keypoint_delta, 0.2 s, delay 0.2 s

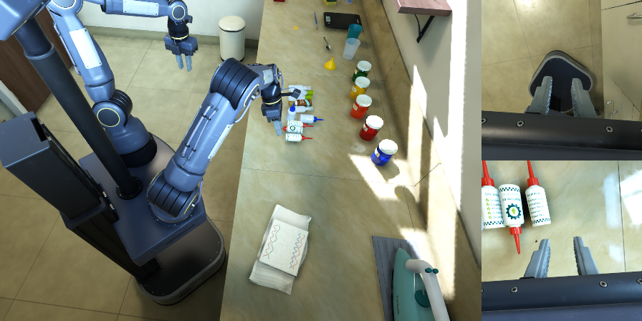R 161 783 693, 29 93 -22, -17 -18 -97, 31. L -206 667 908, 1 100 0, 93 -1 -37, 26. Camera 1706, 1 82 57, 100 -2 0

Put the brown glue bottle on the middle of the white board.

R477509618532483537544495534 L500500500
